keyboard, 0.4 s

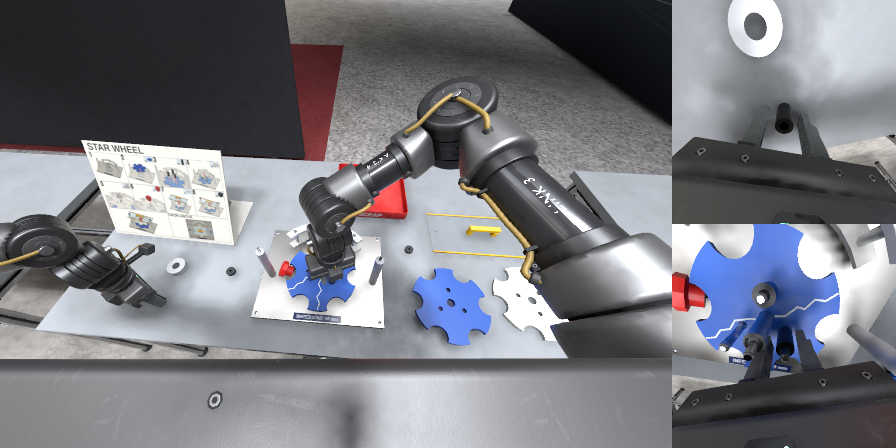R -13 580 239, 0 100 0, 94 0 35, 32. L -498 619 196, 0 100 0, 83 0 -56, 40. Base. Head 0 54. Camera 639, 0 81 58, 100 0 0

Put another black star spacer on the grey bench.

R> d1 x32
